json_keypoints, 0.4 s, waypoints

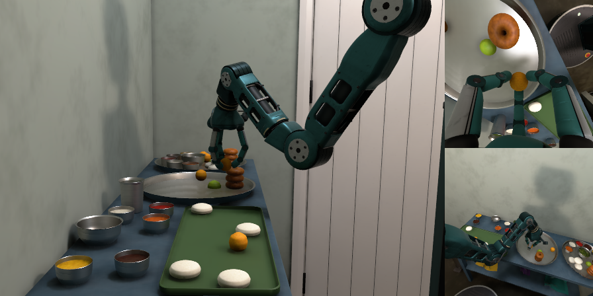R 430 -286 94, -1 1 -100, -45 90 1, 30, tips 0 -24 152, 20 12 152, -20 12 153. Base. Camera 343 953 323, 8 -99 -15, -100 -8 1
{"arm": {"points": [430.1, -286.9, 214.4, 440.7, -308.7, 94.2, 418.3, -263.8, 94.6], "thumb": [0.0, -23.5, 152.0], "index": [20.1, 11.6, 152.0], "middle": [-20.3, 11.7, 152.6]}, "base": [0.0, 0.0, 0.000]}

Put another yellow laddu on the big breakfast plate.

{"arm": {"points": [465.8, -425.9, 204.9, 468.7, -443.2, 84.9, 462.3, -408.3, 85.0], "thumb": [0.0, -19.7, 149.9], "index": [14.1, 7.6, 150.0], "middle": [-13.4, 7.8, 150.0]}, "base": [-0.2, 0.0, 0.000]}
